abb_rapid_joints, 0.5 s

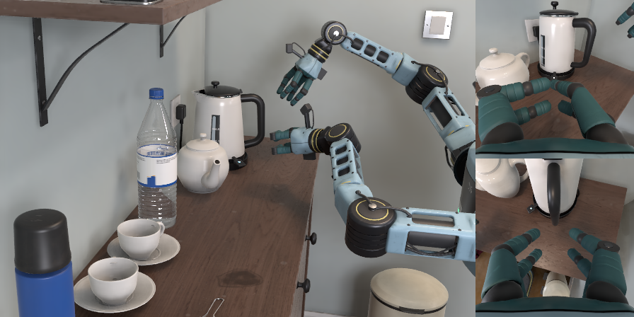R joints -34 128 55 66 -61 80 -96, 582 -389 203, 53 17 -83, 27 -96 -2, 42, tips 19 -29 131, 19 29 131, -19 29 131, -19 -29 131. L joints 88 8 -74 92 -151 53 -32, 580 -172 136, 76 -60 -22, -62 -78 0, 0, tips 1 0 132, 19 -13 105, -19 -12 105, -19 12 105. Torso joints 420. Camera 421 1395 626, 16 -93 -33, -98 -18 3
T_ROB_R: MoveAbsJ [-33.8,127.9,54.8,65.6,-60.6,80.3,-96.5], vmax, fine, tool0;
T_ROB_R: g_MoveTo 41.7;
T_ROB_R: Set_thumb [18.6,-28.9,131.1];
T_ROB_R: Set_index [18.6,29.0,131.2];
T_ROB_R: Set_middle [-18.6,29.2,131.4];
T_ROB_R: Set_ring [-18.6,-29.1,130.8];
T_ROB_L: MoveAbsJ [87.6,8.4,-73.8,92.0,-151.5,52.7,-31.8], vmax, fine, tool0;
T_ROB_L: g_MoveTo 0.0;
T_ROB_L: Set_thumb [1.2,-0.3,132.2];
T_ROB_L: Set_index [18.6,-12.7,105.3];
T_ROB_L: Set_middle [-18.6,-12.5,105.3];
T_ROB_L: Set_ring [-18.6,12.4,105.2];
Set_torso [419.8];

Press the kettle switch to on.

T_ROB_R: MoveAbsJ [-29.9,124.7,54.0,69.5,-61.5,82.8,-95.5], vmax, fine, tool0;
T_ROB_R: g_MoveTo 41.6;
T_ROB_R: Set_thumb [18.9,-29.7,131.0];
T_ROB_R: Set_index [18.6,29.0,130.9];
T_ROB_R: Set_middle [-18.6,29.6,131.1];
T_ROB_L: Set_thumb [1.0,-0.5,132.1];
T_ROB_L: Set_index [18.6,-13.3,105.8];
T_ROB_L: Set_ring [-18.6,12.5,105.2];
